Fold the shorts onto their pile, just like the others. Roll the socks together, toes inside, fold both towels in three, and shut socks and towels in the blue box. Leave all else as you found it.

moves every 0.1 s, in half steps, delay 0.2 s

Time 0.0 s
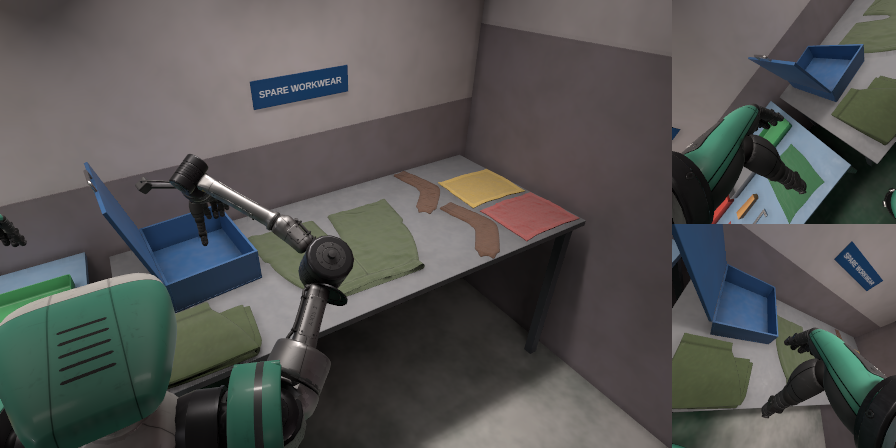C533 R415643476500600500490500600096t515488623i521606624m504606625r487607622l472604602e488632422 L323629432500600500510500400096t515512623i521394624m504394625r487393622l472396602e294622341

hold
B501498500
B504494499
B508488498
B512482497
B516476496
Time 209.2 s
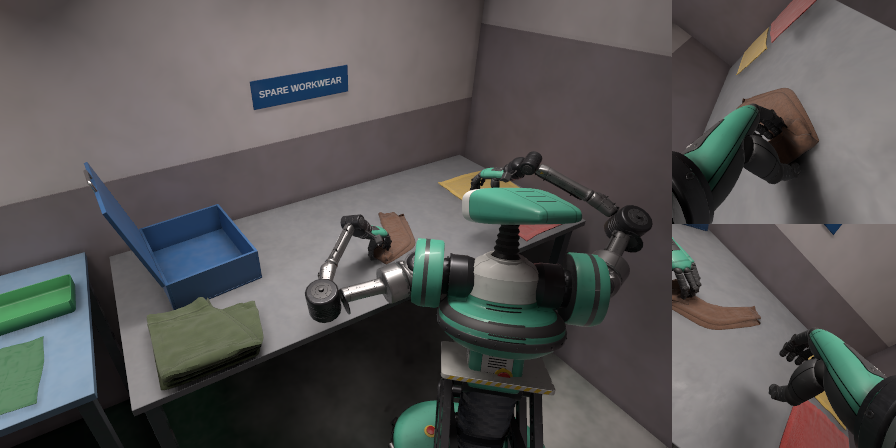C533 R623697596486598516436479574048t515515625i521579626m504578626r487579621l473581609e709687525 L530742576504599509424509436056t515489624i521418626m504418625r488418622l472415609e482710480

L500504500
L500504500
L500504500
L500504500
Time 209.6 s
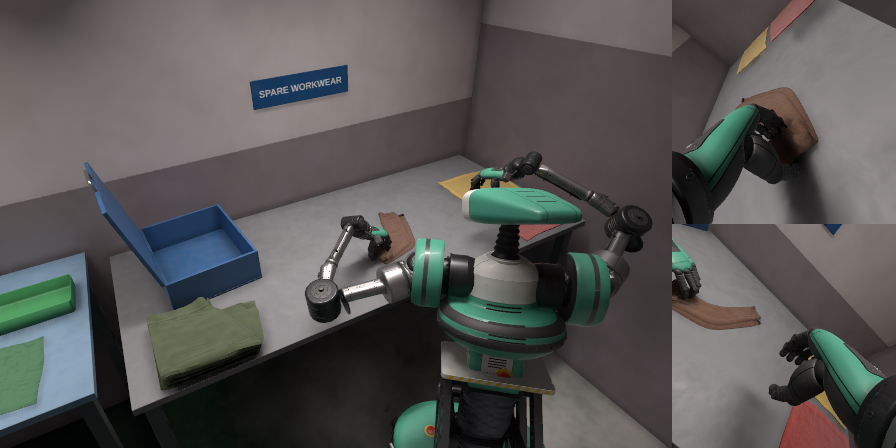C533 R623697596486598516436479574048t515515625i521579626m504578626r487579621l473581609e709687525 L530743576504599509424509436056t515489624i521418626m504418625r488418622l472415609e481710479

hold
L500504500
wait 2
Lt500493500i500505500m500505500r500505500l500505500
hold
Li500505500m500505500r500505500l500505500
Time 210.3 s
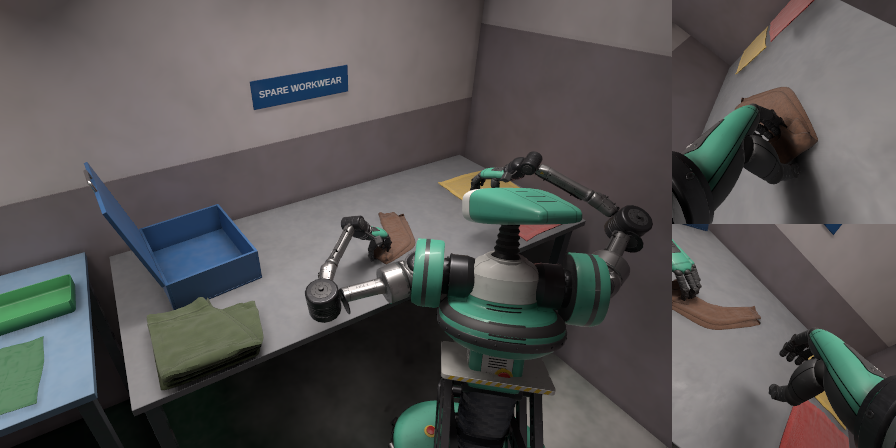C533 R623697596486598516436479574048t515515625i521579626m504578626r487579621l473581609e709687525 L530743576504599509424509436052t515487624i521420626m504420625r488420622l472418609e481710480

Lt500495500i500505500m500505500r500505500l500505500
Li500506500m500505500r500505500l500506500
Lt500496500i500506500m500505500r500505500l500505500
Lt500495500i500506500m500505500r500505500l500505500
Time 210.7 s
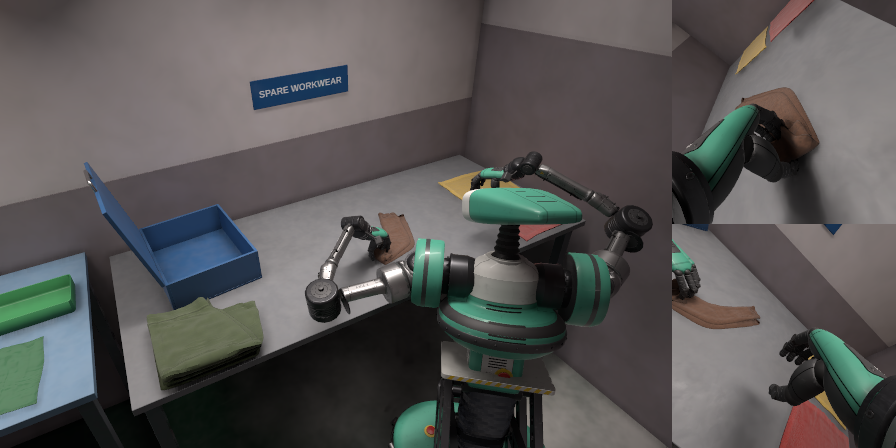C533 R623697596486598516436479574048t515515625i521579626m504578626r487579621l473581609e709687525 L530743576504599509424509436043t515484624i521426626m504426625r488426622l472425609e481710480

L499502498i500506500m500505500r500505500l500505500
Lt500495500i500507500m500505500r500505500l500505500
Lt500495500i500507500m500505500r500505500l500505500
Lt500495500i500507499m500505500r500505500l500505500
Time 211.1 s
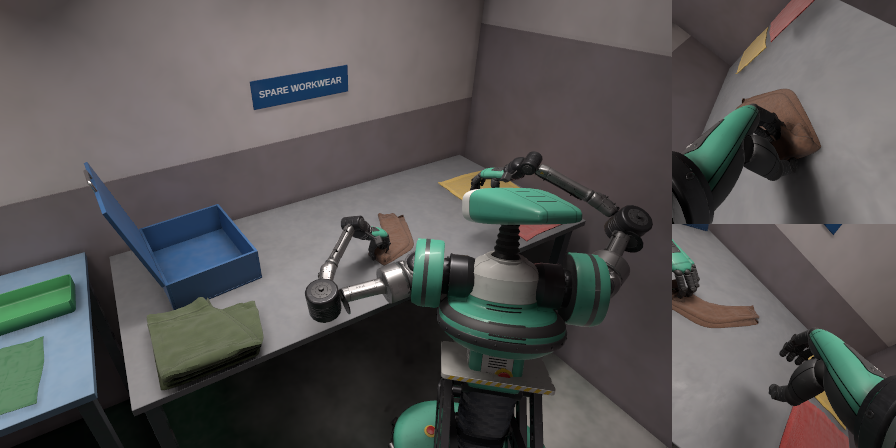C533 R623697596486598516436479574048t515515625i521579626m504578626r487579621l473581609e709687525 L530743576504599509424509436033t515479624i521431626m504431625r488432622l472431609e482710479

L500504500t500495500i500508499m500505500r500505500l500505500
Lt500495500i500507499m500505500r500505500l500505500
Lt500495500i500506500m500505500r500505500l500505500
Lt500494500i500506500m500505500r500505500l501505500
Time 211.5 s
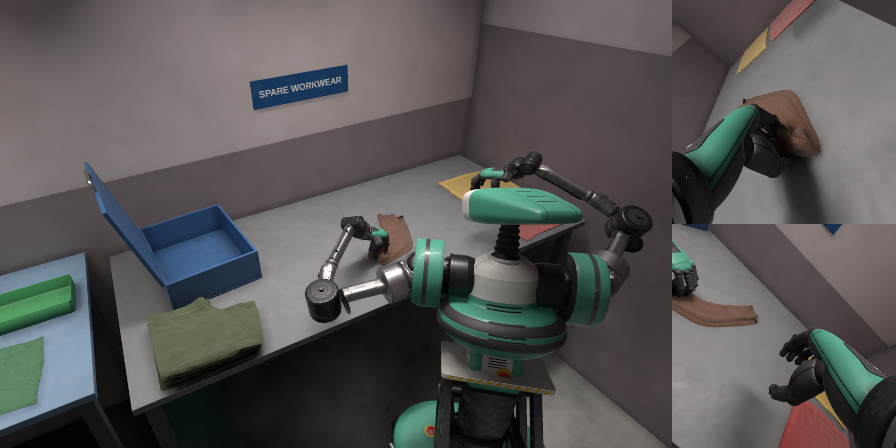C533 R623697596486598516436479574048t515515625i521579626m504578626r487579621l473581609e709687525 L530743576505599510424510436020t515473625i521439626m504438625r488439622l472438609e482710479

Lt500494500i500506500m500505500r500505500l501505500
Lt500494500i500507499m500505500r500505500l500505500
Lt500494500i500508499m500506500r500505500l500505500
L499504498t501493500i500508499m500506500r500506500l500505500
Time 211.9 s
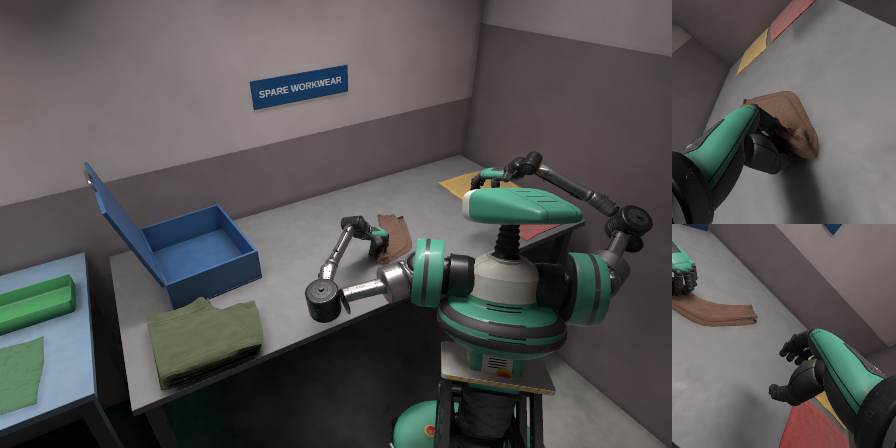C533 R623697596486598516436479574048t515515625i521579626m504578626r487579621l473581609e709687525 L530743576505599510424510436009t514467625i521444626m504443626r488445622l472444609e482710479

Lt501492499i500502499m500506499r500506500l500505500
Lm500507499r500506500l500505500
Lt501496499m500507499
L499504498t502483495i500511497m501504498
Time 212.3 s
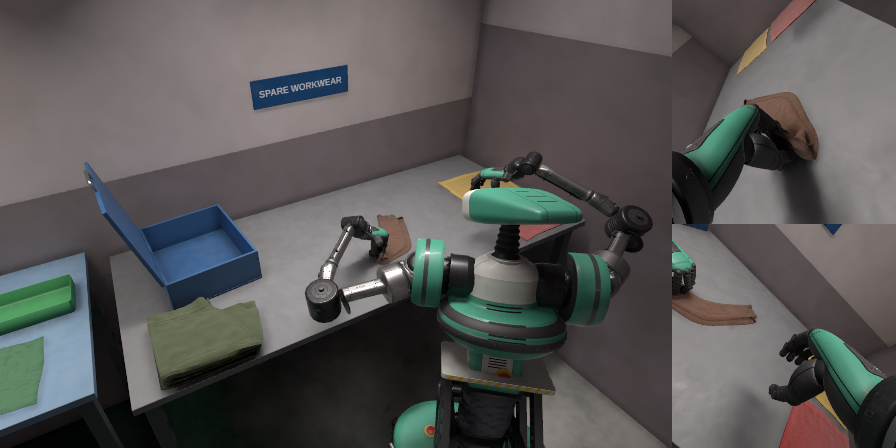C533 R623697596486598516436479574048t515515625i521579626m504578626r487579621l473581609e709687525 L530743576505599510424510436005t514466626i521445626m503447626r487451622l472450609e482710479

Lt503471489i499517494m501507495
Lt505462482i498522491m501509494
L499504498
hold
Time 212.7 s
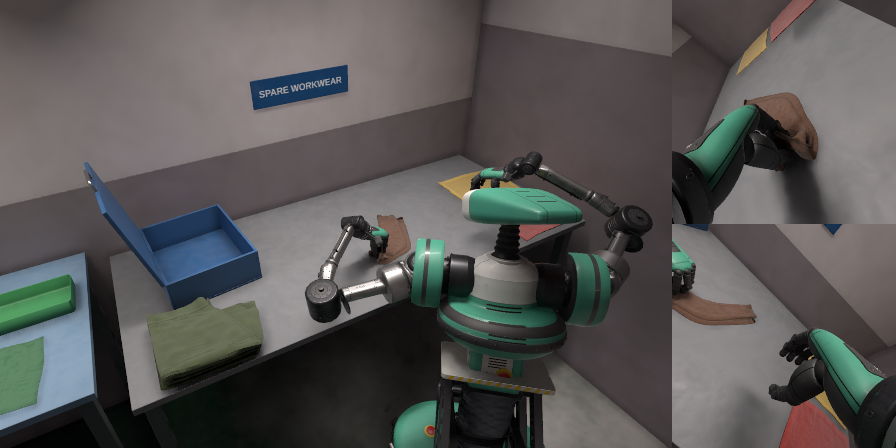C533 R623697596486598516436479574048t515515625i521579626m504578626r487579621l473581609e709687525 L530743576504599510424510436002t514464625i522446626m503448626r487453622l472451609e481710479

Lm502510495
hold
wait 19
L500500500498500501500
L500500500495500503500
